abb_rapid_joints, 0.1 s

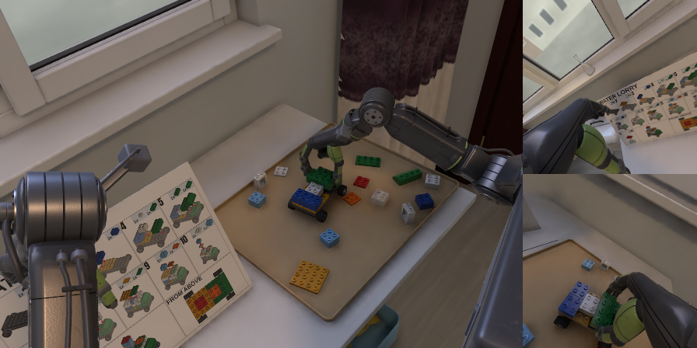R joints 16 40 1 106 45 -81 19, 492 -335 78, -1 22 -98, 100 -6 -2, 57, tips 15 9 125, 23 81 125, 6 81 125, -10 43 56, -22 42 51. L joints 95 48 -59 97 70 -98 42, 532 248 366, 0 0 -100, -100 0 0, 96, tips 15 12 123, 21 -106 124, 4 -106 125, -13 -107 122, -28 -104 102. Torso joints 372. Base. Camera 116 385 835, 45 -59 -67, -84 -53 -9
T_ROB_R: MoveAbsJ [15.7,40.0,0.8,106.3,45.5,-80.6,19.2], vmax, fine, tool0;
T_ROB_R: g_MoveTo 57.3;
T_ROB_R: Set_thumb [14.7,8.9,124.6];
T_ROB_R: Set_index [23.2,81.1,125.3];
T_ROB_R: Set_middle [6.0,81.4,125.1];
T_ROB_R: Set_ring [-10.4,42.6,56.1];
T_ROB_R: Set_little [-22.0,42.0,50.5];
T_ROB_L: MoveAbsJ [94.8,48.2,-59.4,97.2,69.9,-97.6,42.0], vmax, fine, tool0;
T_ROB_L: g_MoveTo 96.0;
T_ROB_L: Set_thumb [15.1,12.0,123.1];
T_ROB_L: Set_index [21.1,-105.6,124.2];
T_ROB_L: Set_middle [4.0,-106.2,125.3];
T_ROB_L: Set_ring [-12.5,-106.9,121.5];
T_ROB_L: Set_little [-28.1,-104.4,102.2];
Set_torso [371.9];
Set_base [0.0,0.0,0.0];

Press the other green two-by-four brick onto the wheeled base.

T_ROB_R: MoveAbsJ [15.0,39.8,0.7,106.2,45.2,-79.9,18.9], vmax, fine, tool0;
T_ROB_R: g_MoveTo 42.6;
T_ROB_R: Set_thumb [17.3,47.5,115.7];
T_ROB_R: Set_index [21.7,60.2,121.4];
T_ROB_R: Set_middle [5.6,62.6,120.3];
T_ROB_R: Set_ring [-10.2,42.4,56.2];
T_ROB_R: Set_little [-21.4,41.7,50.6];
Set_base [0.1,0.0,0.0];
